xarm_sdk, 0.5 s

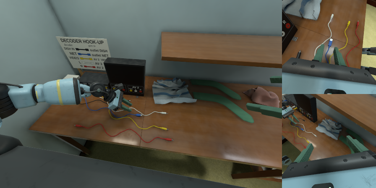R 407 -308 365, 69 40 -60, 68 -65 34, 110. L 493 131 84, 11 -68 -72, -99 -15 0, 32. Base. Head 9 47. Camera 168 12 562, 68 10 -73, 15 -99 0
right.set_servo_cartesian([407.2, -307.8, 364.8, 150.4, -46.3, 68.2])
right.set_gripper_position(850)
left.set_servo_cartesian([493.1, 131.2, 83.5, -179.9, -43.7, -81.2])
left.set_gripper_position(246)
base.move(0.0, 0.0, 0.0)
head.move(8.7, 46.9)

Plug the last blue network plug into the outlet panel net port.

right.set_servo_cartesian([407.3, -307.9, 365.1, 150.4, -46.4, 68.3])
left.set_servo_cartesian([485.4, 88.1, 43.9, -179.8, -43.8, -88.0])
base.move(0.0, -0.1, 0.0)
